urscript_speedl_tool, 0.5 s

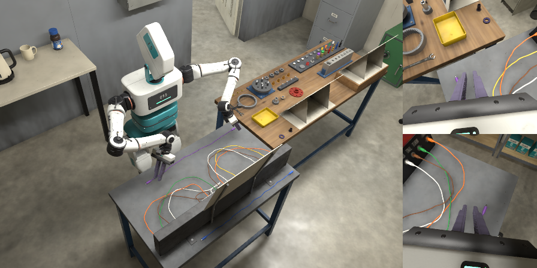R -177 1635 1150, -22 88 -42, -85 4 53, 19. L 316 1633 1568, 46 87 19, 38 -1 -92, 19. Base. Camera 1716, 3 74 68, 100 -4 0

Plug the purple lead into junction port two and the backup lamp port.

speedl(in_tool([0.004, 0.100, 0.050, -0.30, 0.04, 0.39]), a=5) # right
rq_move(217) # right
speedl(in_tool([-0.031, -0.091, 0.035, 0.26, 0.00, -0.44]), a=5) # left
rq_move(217) # left
set_base([0.000, 0.000, 0.000])
